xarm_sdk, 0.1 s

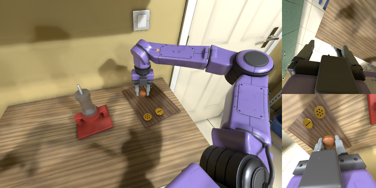R 488 -312 113, 0 -1 -100, 53 85 -1, 40. L 439 390 216, 0 0 -100, 0 -100 0, 94. Base. Head -35 44. Camera 117 -47 541, 59 -41 -70, -57 -82 0
right.set_servo_cartesian([487.8, -312.3, 113.0, -179.7, 0.1, 147.9])
right.set_gripper_position(362)
left.set_servo_cartesian([438.6, 389.8, 216.4, -179.9, 0.0, 0.0])
left.set_gripper_position(850)
base.move(0.0, 0.0, 0.0)
head.move(-34.7, 44.0)

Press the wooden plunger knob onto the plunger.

right.set_servo_cartesian([502.1, -248.0, 165.9, -179.8, -0.1, 147.9])
right.set_gripper_position(271)
left.set_servo_cartesian([438.8, 390.0, 216.2, -180.0, 0.0, -0.1])
